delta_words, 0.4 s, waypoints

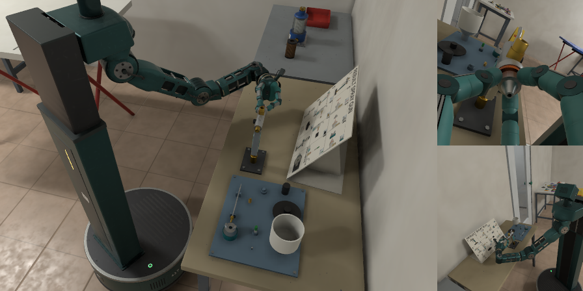R 178 764 976, -25 0 -97, -97 5 25, 19, tips 0 -18 152, 15 9 153, -16 9 153. Base. Camera 1735, 1 70 71, 100 -2 0

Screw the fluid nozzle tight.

R right 0 tipaway 4 tipleft 15 open 5t500497500i503502500m497502500
